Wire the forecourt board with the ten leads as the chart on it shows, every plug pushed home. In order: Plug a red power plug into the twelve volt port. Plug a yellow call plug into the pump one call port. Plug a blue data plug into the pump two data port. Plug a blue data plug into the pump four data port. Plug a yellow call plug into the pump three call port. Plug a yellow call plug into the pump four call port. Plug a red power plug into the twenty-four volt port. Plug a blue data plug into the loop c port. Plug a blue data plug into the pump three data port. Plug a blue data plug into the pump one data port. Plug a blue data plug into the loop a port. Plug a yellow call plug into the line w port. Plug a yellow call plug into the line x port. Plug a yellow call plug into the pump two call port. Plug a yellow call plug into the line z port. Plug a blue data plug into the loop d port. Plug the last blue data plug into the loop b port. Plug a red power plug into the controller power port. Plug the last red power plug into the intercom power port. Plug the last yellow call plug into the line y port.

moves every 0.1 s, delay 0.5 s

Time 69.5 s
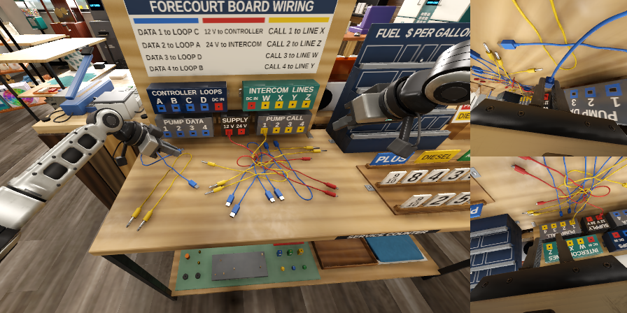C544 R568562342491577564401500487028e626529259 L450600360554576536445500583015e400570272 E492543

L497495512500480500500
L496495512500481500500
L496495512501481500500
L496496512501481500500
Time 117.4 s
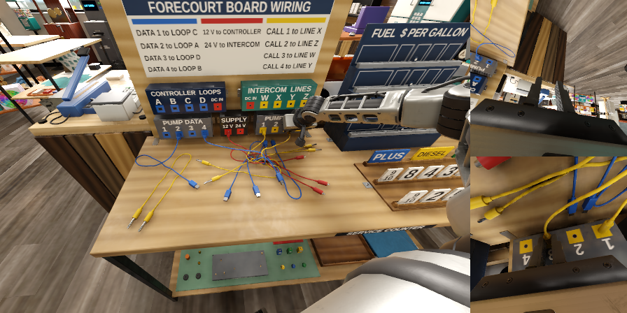C544 R556605400495577564400500492013e597534311 L383562292475576559408500461027e376552198 E477543

R500498498
R501495496
R501491492500501500500
R501486488499503500500
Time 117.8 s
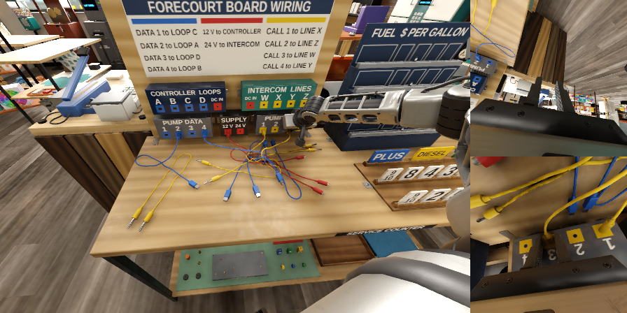C544 R556605400495577564400500492025e596534310 L383562292475577559408500461027e376552198 E477543

R501481487499506500500
R501477490498510500500
R501476494497514500500
R500476497497517500500
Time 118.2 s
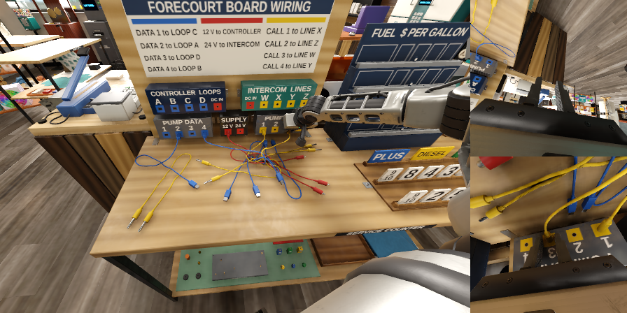C544 R556603399495576564400500493025e597534310 L383562292475577559408500461027e376552198 E477543

R500477499497519500500
R502478499497519501500e487489510
R504481497497519501500
R508485494497519501500
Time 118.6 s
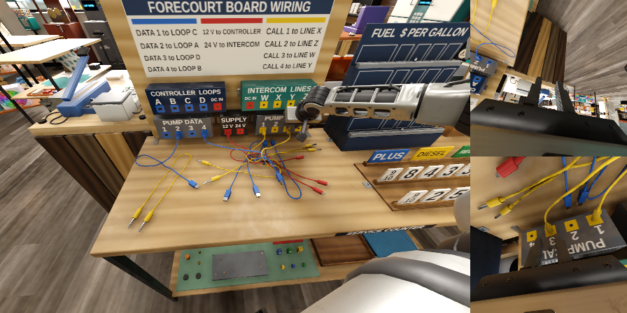C544 R556594394502578563400500504025e600532307 L383562292475576559408500461027e376552198 E477543

R512491491497518501500
R517496489497518501500
R519499487497519501500
R519501487498519502500
